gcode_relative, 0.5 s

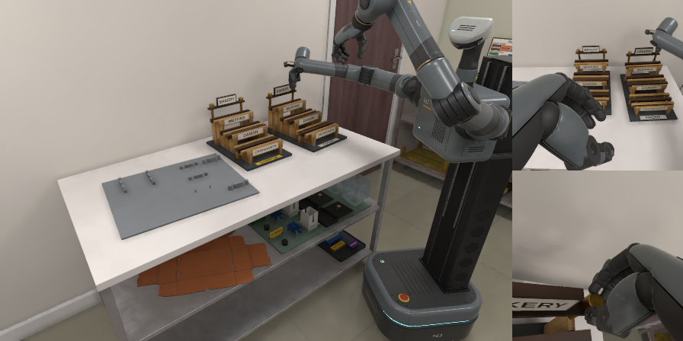R 513 -770 219, 1 -3 -100, 4 -100 3, 15, tips 16 32 123, 25 65 124, 6 63 123, -13 41 59. L 466 -3 522, -40 -34 -85, -76 64 10, 29, tips 17 -24 123, 26 -70 125, 6 -70 124, -15 -70 121. Base. Camera 885 1125 728, -7 -87 -48, -100 9 -3

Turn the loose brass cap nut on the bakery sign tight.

T1 G91 G1 X-0.4 Y-0.4 Z0.4 A-0.3 B-0.1 C10.9 S19.5
T1 M100 (thumb) -3.4 -22.2 7.7
T1 M100 (index) 1.0 12.6 3.2
T1 M100 (middle) 0.0 11.0 3.5
T1 M100 (ring) -0.1 0.0 1.6
T2 G91 G1 X0.0 Y0.0 Z0.0 A0.0 B0.0 C0.0 S29.1
